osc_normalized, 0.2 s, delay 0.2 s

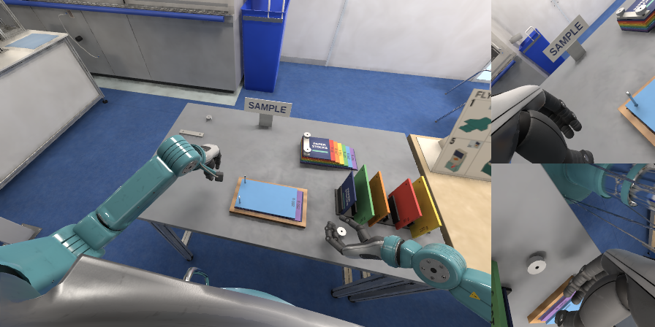R 373 -197 73, 85 40 -34, -52 58 -62, 20, tips 15 30 124, 21 64 126, 4 64 125. L 447 196 110, 0 0 -100, -100 1 0, 29, tips 15 -25 125, 21 -69 125, 4 -69 126. Base. Camera 105 16 636, 60 13 -79, 21 -98 0

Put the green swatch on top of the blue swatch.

[-0.007, -0.116, 0.003, 0.213, 0.135, -0.273, 0.59, 0.000, 0.000, 0.000, 0.000, 0.000, 0.000, 0.000, 0.000, 0.000, 0.000, 0.000, 0.000, 0.000, 0.000, 0.000, 0.39, 0.000, 0.000, 0.000, 0.000, 0.000, 0.000, 0.000, 0.000, 0.000, 0.000, 0.000, 0.000]
